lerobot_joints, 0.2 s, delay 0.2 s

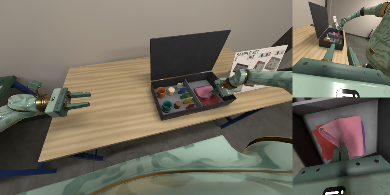R joints 89 78 -123 76 -77 45 -117, 415 -559 57, 25 14 -96, 97 -2 25, 3. L joints 47 66 -62 104 -39 65 -117, 403 169 265, -3 -99 -11, -100 2 1, 40. Torso joints 378. Base. Head -14 55. Camera 122 -17 604, 56 -14 -82, -24 -97 0
{"right_j1.pos": 88.7, "right_j2.pos": 78.2, "right_j3.pos": -123.0, "right_j4.pos": 76.4, "right_j5.pos": -77.4, "right_j6.pos": 45.1, "right_j7.pos": -116.9, "right_grip.pos": 3, "left_j1.pos": 47.4, "left_j2.pos": 66.0, "left_j3.pos": -61.8, "left_j4.pos": 103.8, "left_j5.pos": -39.1, "left_j6.pos": 65.2, "left_j7.pos": -116.8, "left_grip.pos": 36, "t1.pos": 378.0, "forward.pos": 0.0, "left.pos": 0.0, "turn_left.pos": 0.0, "pan.pos": -13.9, "tilt.pos": 55.0}

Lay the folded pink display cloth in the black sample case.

{"right_j1.pos": 87.4, "right_j2.pos": 78.4, "right_j3.pos": -123.0, "right_j4.pos": 76.7, "right_j5.pos": -76.6, "right_j6.pos": 43.6, "right_j7.pos": -117.0, "right_grip.pos": 0, "left_j1.pos": 47.4, "left_j2.pos": 66.0, "left_j3.pos": -61.8, "left_j4.pos": 103.8, "left_j5.pos": -39.1, "left_j6.pos": 65.2, "left_j7.pos": -116.8, "left_grip.pos": 36, "t1.pos": 378.0, "forward.pos": 0.2, "left.pos": -0.1, "turn_left.pos": 0.0, "pan.pos": -13.8, "tilt.pos": 55.0}
